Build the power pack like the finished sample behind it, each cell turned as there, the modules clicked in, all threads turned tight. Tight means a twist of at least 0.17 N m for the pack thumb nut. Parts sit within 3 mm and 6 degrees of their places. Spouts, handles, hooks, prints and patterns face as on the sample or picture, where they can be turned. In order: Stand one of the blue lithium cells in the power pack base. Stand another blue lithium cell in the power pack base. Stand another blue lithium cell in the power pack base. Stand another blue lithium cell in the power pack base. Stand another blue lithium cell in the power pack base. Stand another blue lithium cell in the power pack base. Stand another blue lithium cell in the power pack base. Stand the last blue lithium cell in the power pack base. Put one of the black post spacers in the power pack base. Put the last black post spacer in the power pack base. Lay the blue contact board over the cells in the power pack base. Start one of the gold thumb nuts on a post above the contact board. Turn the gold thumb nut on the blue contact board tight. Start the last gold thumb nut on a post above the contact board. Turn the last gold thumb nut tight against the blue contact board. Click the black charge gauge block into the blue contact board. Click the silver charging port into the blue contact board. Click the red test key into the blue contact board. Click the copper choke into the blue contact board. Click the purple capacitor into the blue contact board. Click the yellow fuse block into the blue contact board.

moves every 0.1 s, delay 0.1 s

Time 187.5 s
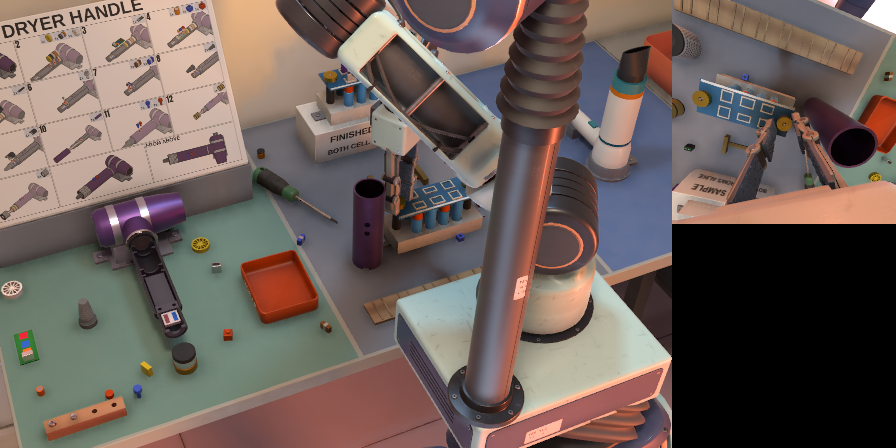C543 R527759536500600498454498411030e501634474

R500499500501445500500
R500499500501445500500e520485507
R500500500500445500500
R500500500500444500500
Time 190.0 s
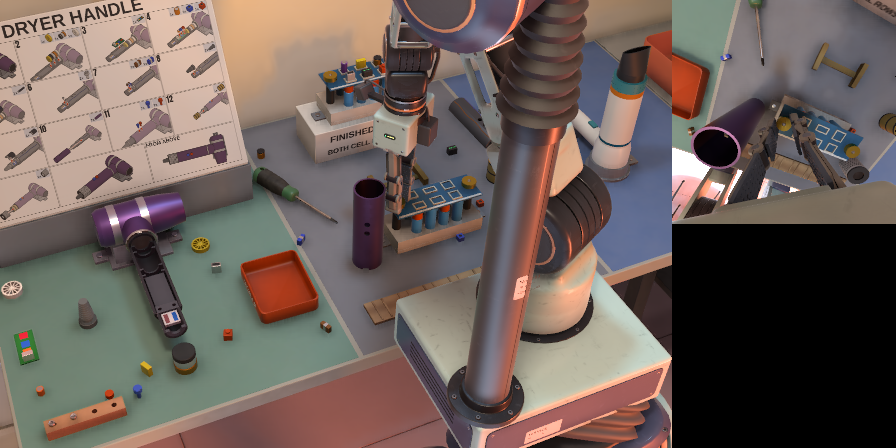C543 R527759536500600499547501588023e533616487

hold
R500500500500513500500
R500500500500535500500
R500500500500549500500e483505493
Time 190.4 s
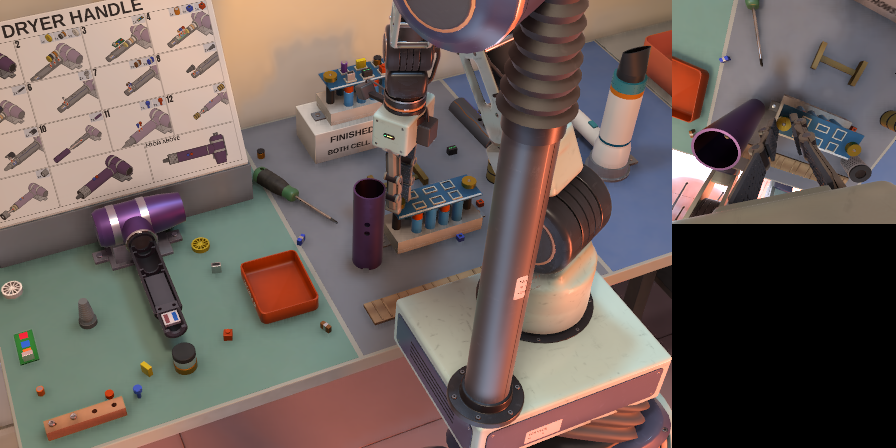C543 R527759536500600499554501584022e532616487

R501500500499555500500
R501500500499555500500
R501500500499554500500
R500500500499554500500e480509491
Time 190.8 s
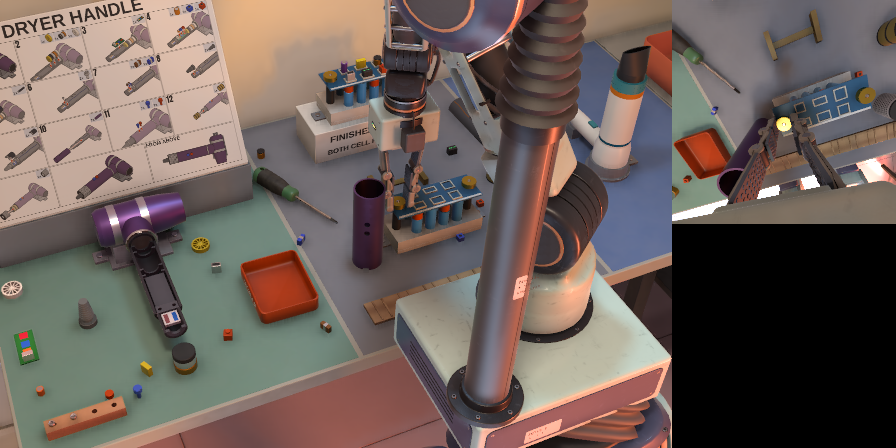C543 R527759536500600499598501521022e525618484

R501500500499554500500
R501500500500554499500
R501500500500554499500
R501500500499556499500e476514491
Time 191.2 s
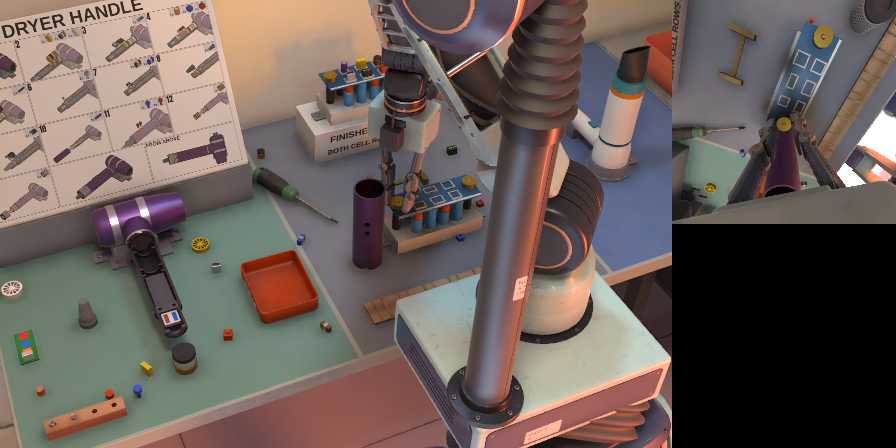C543 R527759536499600499582500443022e517622480

R501500500499555499500
R501500500499555499500
R501500500499555499500e476518491
R501500500499551499500
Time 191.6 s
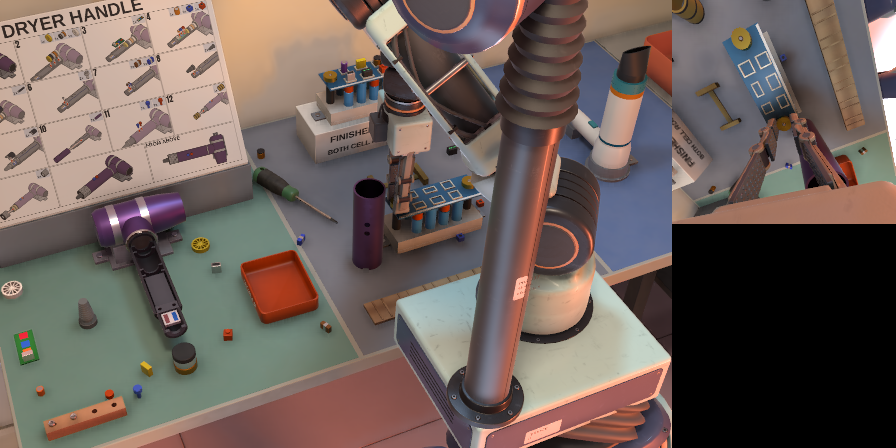C543 R527759536499600499514499401022e508627477

R501500500499541499500
R501500500499536500500
R501500500500535500500
R500500500500536500500e487513495
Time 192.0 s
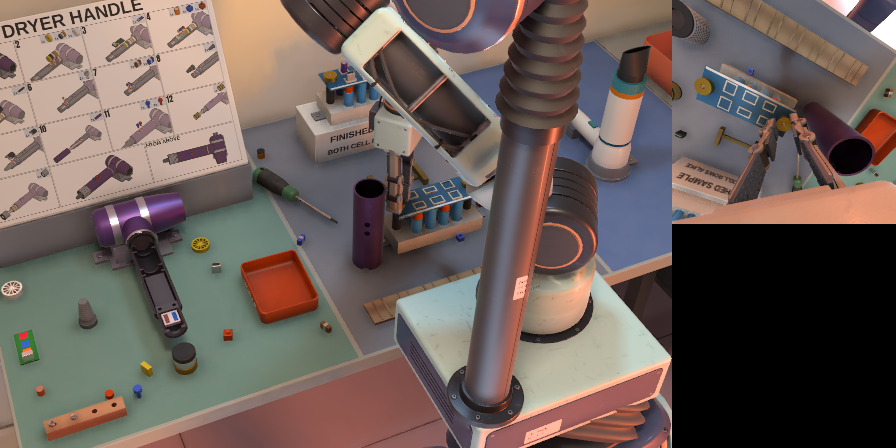C543 R527759536500600498453499412023e502633474

R500500501500535500500
R500500501500527500500
R500500501500514500500
hold
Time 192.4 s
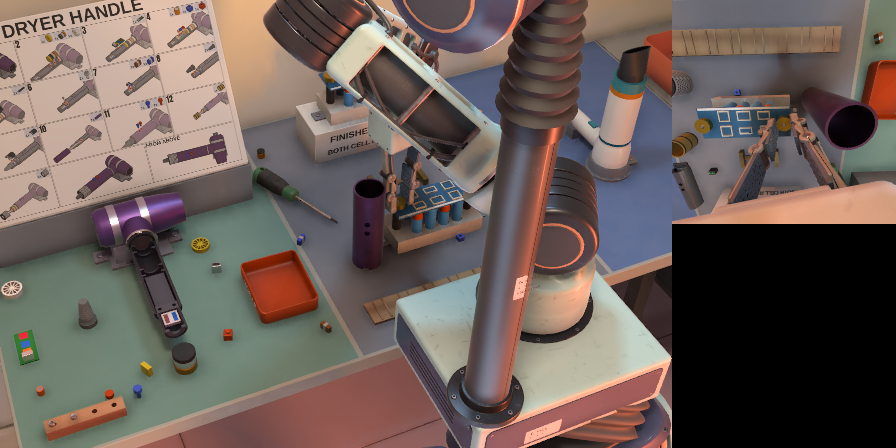C543 R527759536499600499419499442023e497637472

hold
R501500500500503500500
hold
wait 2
R501500500500509500500
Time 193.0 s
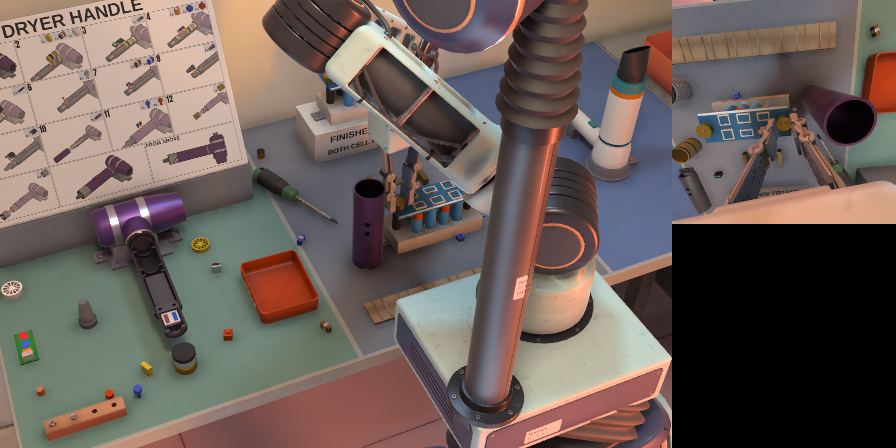C543 R527759536499600498416499445022e497638472

R500499500500515499500
R500499500500513499500
hold
hold
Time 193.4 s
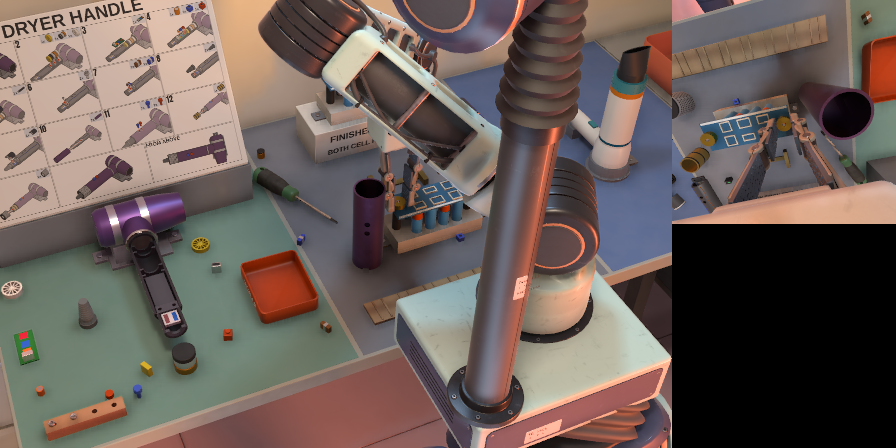C543 R527759536500600498410499457023e496639472

hold
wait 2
R500499500500502500510
R500499500500501500507
hold
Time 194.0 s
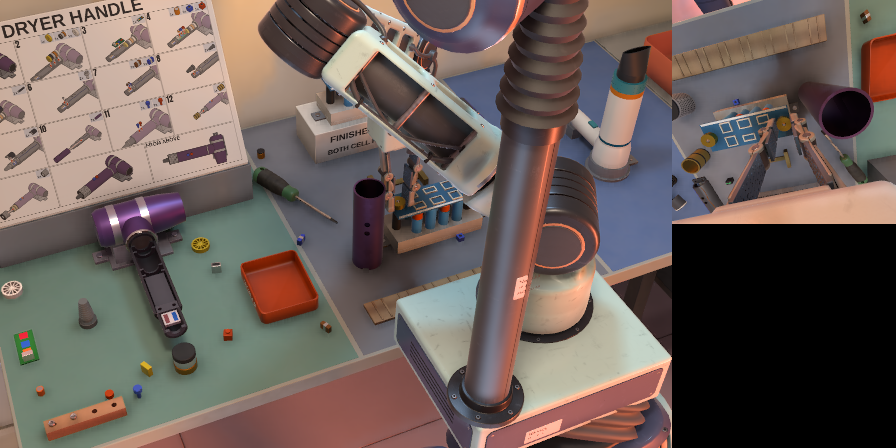C543 R527759536500600498409499458025e496639472

R500500500500501500500
R500499500
R500490500
R500479500e504492489
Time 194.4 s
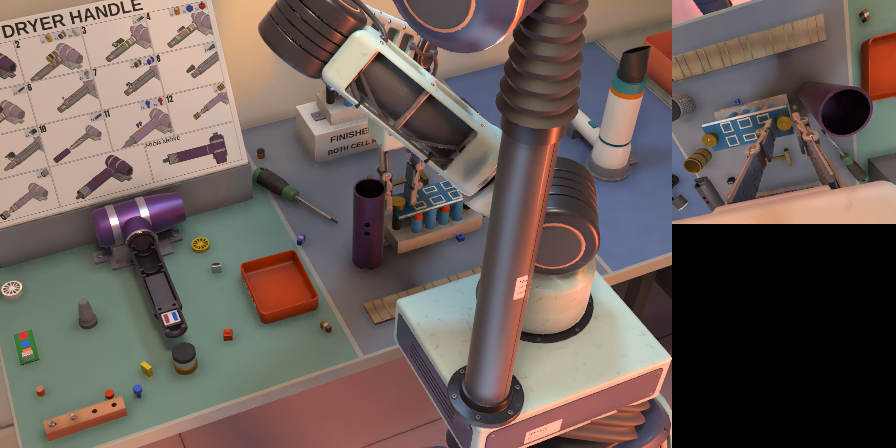C543 R527758536500600498409499458030e496639472

R502472502500498500500e506489488
R504471506500495500500e509488494
R508484514500489500500e509492509
R511500522500484500500e507499524
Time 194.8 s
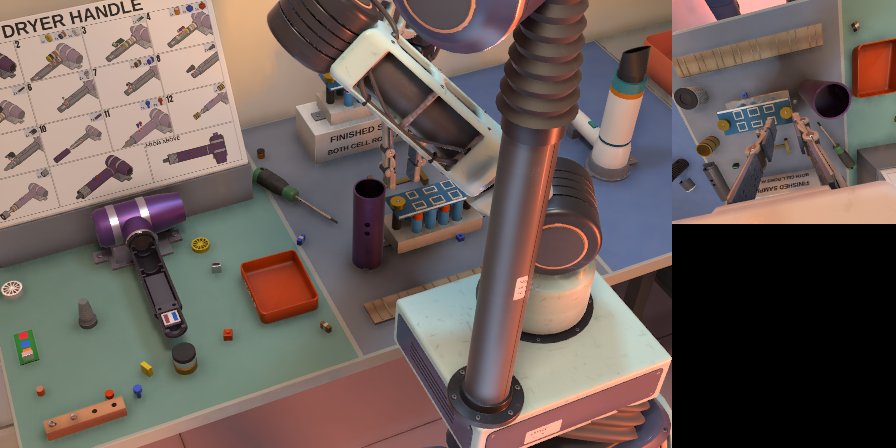C543 R529746538500600499412499453030e499634467

R512508526500481500500
R513509526500481500500
R512509524501482500500
R512510524501482500500
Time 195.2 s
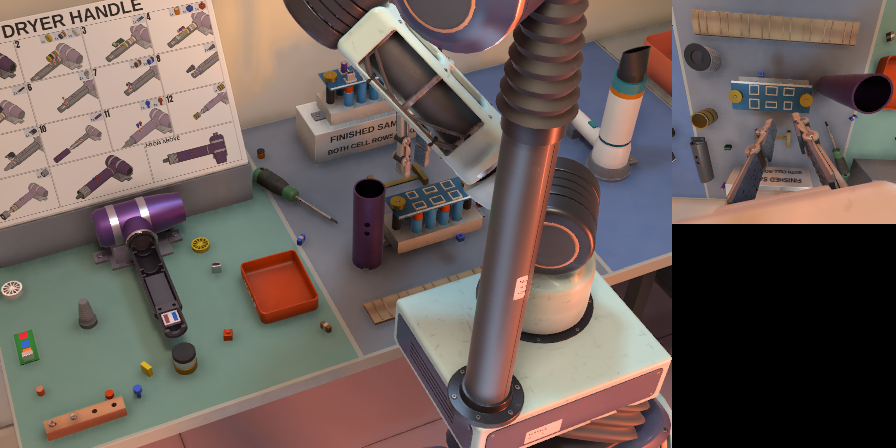C543 R534750549500600498428499431030e502635480

R512510524501482500500
R512509524501482500500
R512509524501481500500
R513509524500481500500
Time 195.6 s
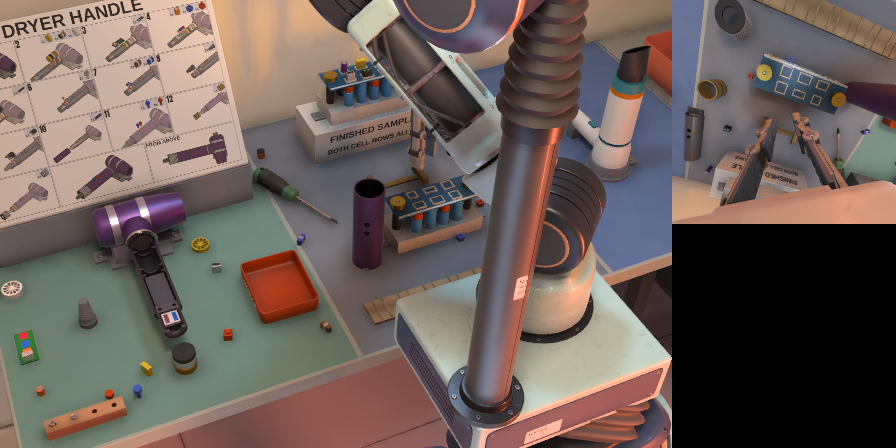C543 R539754560500600499450499413030e506637492

R513510524500482500500e508511524
R512510525501482500500
R511510524501482500500
R512510524501482500500
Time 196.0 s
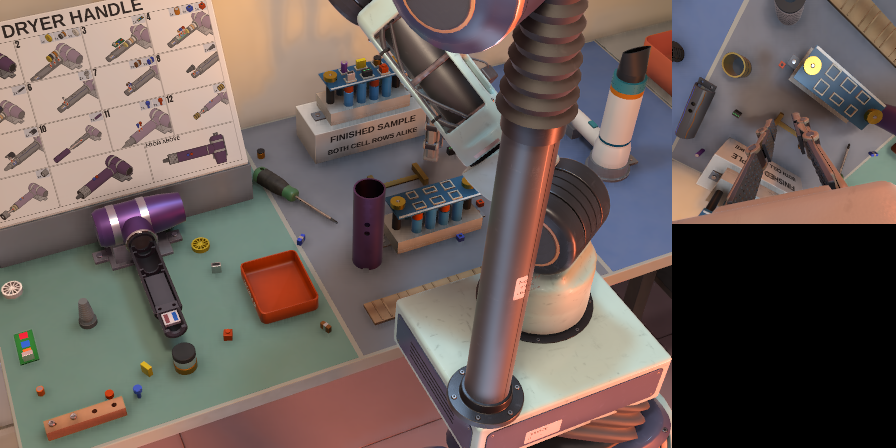C543 R544759570500600499476499403030e511641503

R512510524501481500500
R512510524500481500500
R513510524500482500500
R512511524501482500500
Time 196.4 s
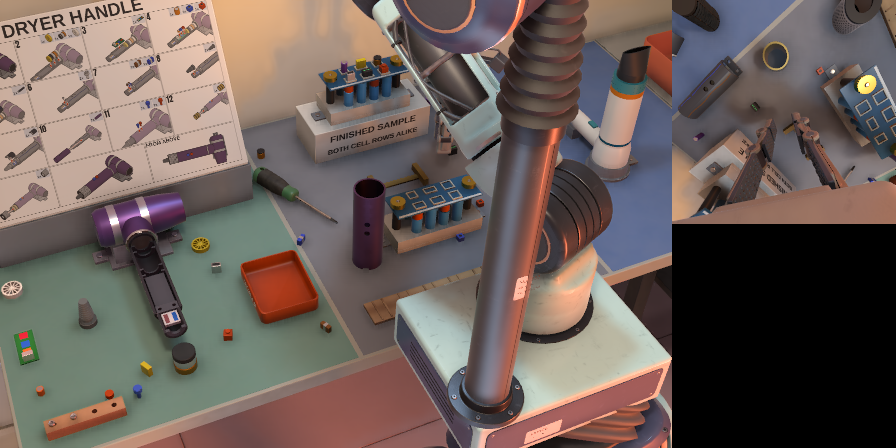C543 R550763581500600498505498400030e517646513

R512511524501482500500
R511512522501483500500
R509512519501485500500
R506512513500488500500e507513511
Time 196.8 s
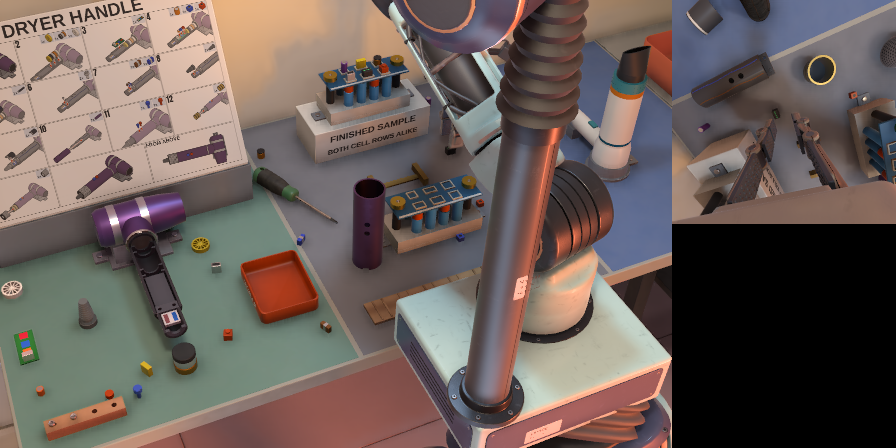C543 R555769591500600499531499405030e524652522

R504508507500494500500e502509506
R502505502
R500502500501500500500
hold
